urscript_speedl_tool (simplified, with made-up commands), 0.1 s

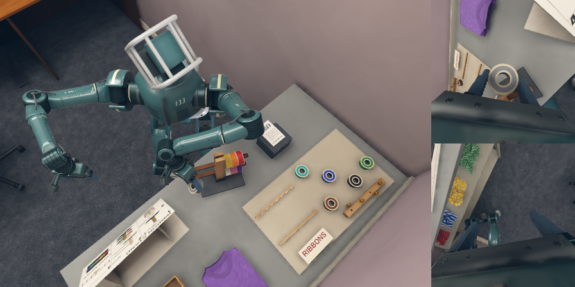R -557 1112 352, 0 100 0, -100 0 7, 110. L -96 1084 309, 41 83 -38, -65 56 52, 58. Base. Camera 1274, -1 91 41, 100 1 0

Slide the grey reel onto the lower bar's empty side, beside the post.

right: speedl(in_tool([0.000, 0.000, 0.000, 0.00, 0.00, 0.00]), a=5)
right: rq_move(0)
left: speedl(in_tool([-0.008, 0.098, 0.028, 0.11, -0.56, 0.41]), a=5)
left: rq_move(137)
set_base([0.000, 0.000, 0.00])
